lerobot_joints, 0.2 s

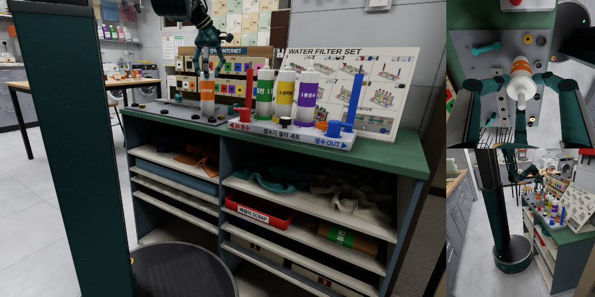R joints -65 2 105 -35 -86 -121, 281 279 926, 0 0 -100, -100 -3 0, 45, tips 0 -29 151, 27 16 151, -28 16 151. Torso joints 824. Base. Camera -57 -603 983, 39 85 -35, 91 -41 2
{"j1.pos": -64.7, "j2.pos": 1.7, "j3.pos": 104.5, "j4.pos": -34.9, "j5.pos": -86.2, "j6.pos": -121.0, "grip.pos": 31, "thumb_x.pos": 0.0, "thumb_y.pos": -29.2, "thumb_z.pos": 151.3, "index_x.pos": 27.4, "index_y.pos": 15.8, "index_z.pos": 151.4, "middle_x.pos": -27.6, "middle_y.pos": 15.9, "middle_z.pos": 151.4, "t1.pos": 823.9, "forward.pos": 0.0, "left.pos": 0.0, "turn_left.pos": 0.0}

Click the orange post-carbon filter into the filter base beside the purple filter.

{"j1.pos": -63.7, "j2.pos": 1.1, "j3.pos": 109.8, "j4.pos": -35.6, "j5.pos": -88.9, "j6.pos": -122.5, "grip.pos": 20, "thumb_x.pos": 0.0, "thumb_y.pos": 9.5, "thumb_z.pos": 127.9, "index_x.pos": -17.7, "index_y.pos": -10.6, "index_z.pos": 114.9, "middle_x.pos": 17.9, "middle_y.pos": -10.8, "middle_z.pos": 114.9, "t1.pos": 824.0, "forward.pos": 0.1, "left.pos": 0.0, "turn_left.pos": 0.0}
